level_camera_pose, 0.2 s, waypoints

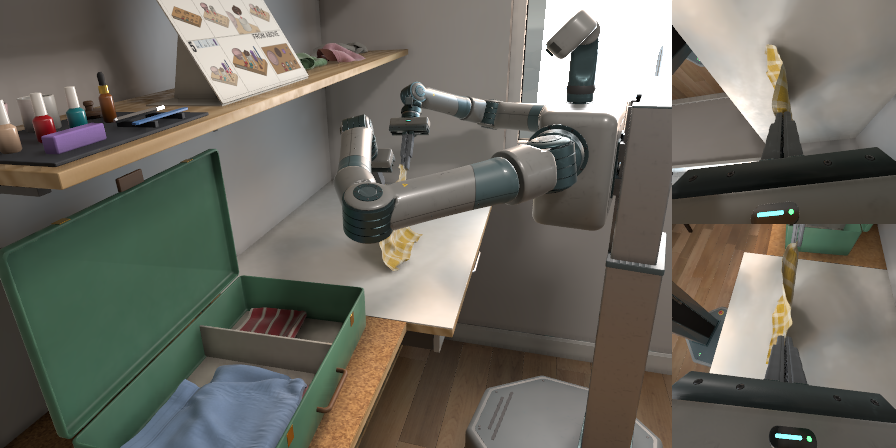R 197 486 1665, -19 81 -56, -93 4 38, 2. L 99 486 1424, 25 81 53, -92 3 38, 2. Base. Camera 738, -2 38 93, 100 7 0
R549621666481581444407504538002 L525621606525581553408503538002 B500500500

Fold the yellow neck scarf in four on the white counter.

R538630671477581446408499539000 L513630611524581554407501538000 B500499500
